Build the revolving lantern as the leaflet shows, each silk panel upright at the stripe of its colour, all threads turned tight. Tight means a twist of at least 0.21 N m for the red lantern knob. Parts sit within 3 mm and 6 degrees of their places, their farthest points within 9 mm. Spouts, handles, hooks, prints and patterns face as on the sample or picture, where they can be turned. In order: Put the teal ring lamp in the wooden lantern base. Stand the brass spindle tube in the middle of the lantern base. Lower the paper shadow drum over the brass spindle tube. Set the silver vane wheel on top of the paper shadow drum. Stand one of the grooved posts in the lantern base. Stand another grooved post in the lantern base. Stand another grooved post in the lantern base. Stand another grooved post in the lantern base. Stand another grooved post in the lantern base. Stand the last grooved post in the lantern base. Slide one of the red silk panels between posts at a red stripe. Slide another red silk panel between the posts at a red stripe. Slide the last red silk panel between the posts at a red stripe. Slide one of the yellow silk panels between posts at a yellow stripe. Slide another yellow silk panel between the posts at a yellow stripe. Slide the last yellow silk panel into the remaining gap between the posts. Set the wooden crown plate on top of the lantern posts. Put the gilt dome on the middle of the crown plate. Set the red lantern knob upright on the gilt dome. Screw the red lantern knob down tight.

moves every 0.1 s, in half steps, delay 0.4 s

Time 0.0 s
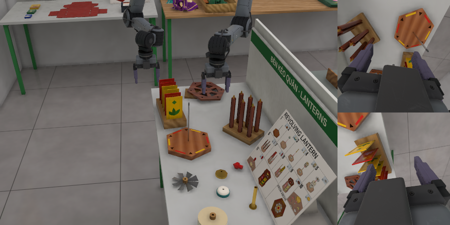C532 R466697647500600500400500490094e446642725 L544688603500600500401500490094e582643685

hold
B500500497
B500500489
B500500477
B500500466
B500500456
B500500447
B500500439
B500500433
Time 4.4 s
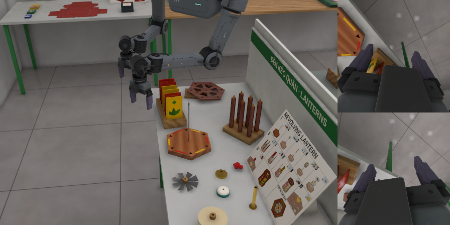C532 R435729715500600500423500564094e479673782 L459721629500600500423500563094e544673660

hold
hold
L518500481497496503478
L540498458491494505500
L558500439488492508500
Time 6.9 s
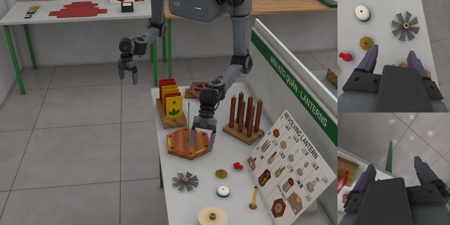C532 R435732715500600500423500564094e477677784 L528734557484584448405500530072e583683664

L546534420484490503500
L537530437489492502500
L525520456491494502500
L511510479
L502504496
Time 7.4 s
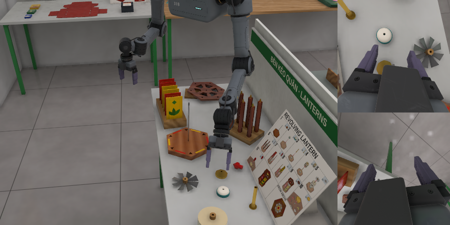C532 R434731715500600500423500564094e477677784 L543745535486574435402500521072e583682655

hold
hold
hold
hold
hold
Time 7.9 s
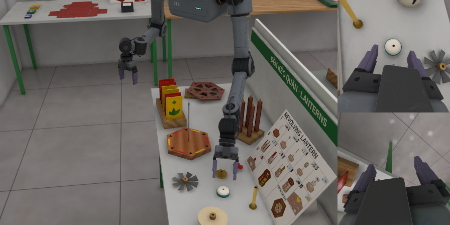C532 R434731715500600500423500564094e477677784 L548748527487571430402500518072e581680647

L497500500
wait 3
L499516484500498500493
L499532472
L495536464
L496534469
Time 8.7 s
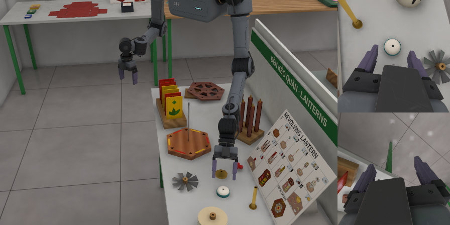C532 R434731715500600500423500564094e476677784 L547748527487571431402500518072e581680647

L497528476
L498518486
L499508493
hold
hold
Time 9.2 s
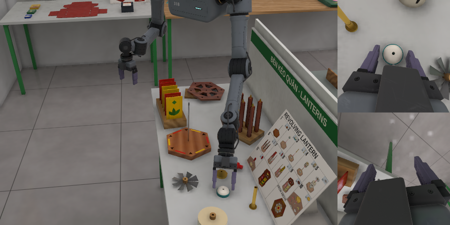C532 R434731715500600500423500564094e477677784 L546756520488571430401500517065e575677637

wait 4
L501502501
hold
hold
hold
L500498500500500500494
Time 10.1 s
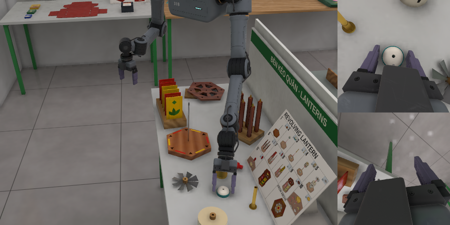C532 R434731715500600500423500564094e477677784 L546758518488571430401500517065e573675633

hold
L500500500
hold
L499500499500500500494
hold
L500500500500500500494
hold
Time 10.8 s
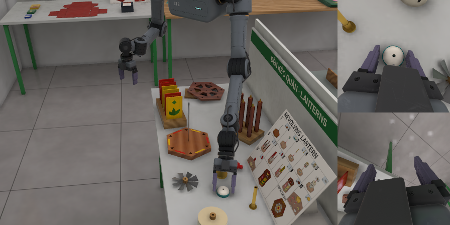C532 R434731715500600500423500564094e477677784 L546758518488571430401500517059e573675633

hold
hold
L500500500500500500494
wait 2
L499480501
L495458507500502500500
L479446527500508500500
